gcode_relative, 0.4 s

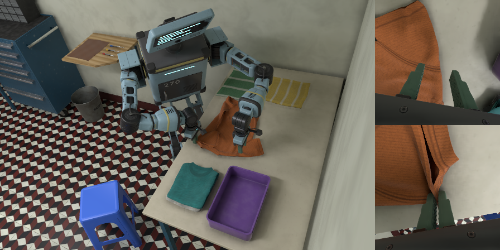R 370 -22 795, -4 4 -100, 70 -71 -5, 6. L 571 180 862, -4 3 -100, 71 -70 -5, 42. Base. Camera 1547 -231 2118, -70 11 -70, 28 95 -13

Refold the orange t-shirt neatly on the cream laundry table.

T1 G91 G1 X0.0 Y0.0 Z0.0 A0.0 B0.0 C0.0 S6.7
T2 G91 G1 X-4.2 Y-6.5 Z-14.7 A0.1 B0.0 C3.8 S42.4
